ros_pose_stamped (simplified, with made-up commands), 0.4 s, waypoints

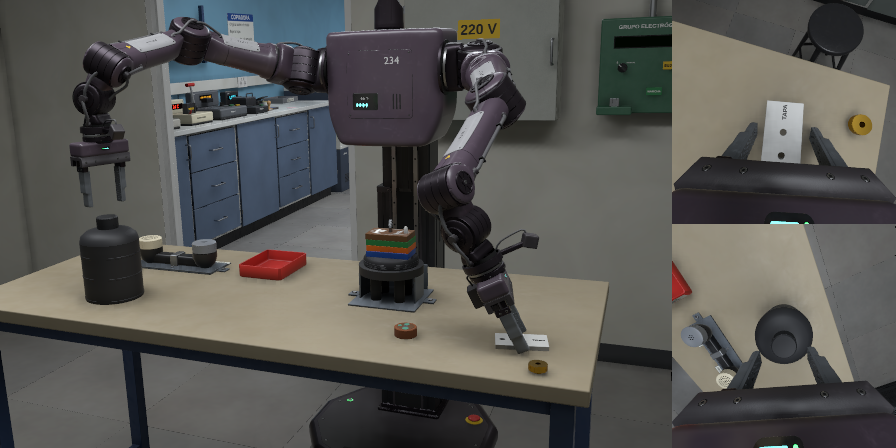R 584 -457 215, 1 0 -100, 94 -34 0, 65. L 588 404 16, -9 43 -90, 98 20 0, 74. Base. Camera 1794 584 501, -90 -38 -23, -38 92 -3
right_pose: {position: {x: 0.5842, y: -0.4566, z: 0.2147}, orientation: {x: 0.818, y: 0.575, z: 0.003, w: 0.001}}
right_gripper: {position: 0.0654}
left_pose: {position: {x: 0.5879, y: 0.4041, z: 0.0157}, orientation: {x: -0.614, y: -0.756, z: -0.143, w: 0.175}}
left_gripper: {position: 0.0744}
base: {forward: 0.0000, left: 0.0000, turn_left: 0.000}

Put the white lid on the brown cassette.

right_pose: {position: {x: 0.5843, y: -0.4566, z: 0.2144}, orientation: {x: 0.818, y: 0.575, z: 0.003, w: 0.001}}
left_pose: {position: {x: 0.5881, y: 0.4041, z: 0.0163}, orientation: {x: -0.614, y: -0.756, z: -0.143, w: 0.176}}
left_gripper: {position: 0.0251}
base: {forward: 0.0000, left: -0.0001, turn_left: 0.000}
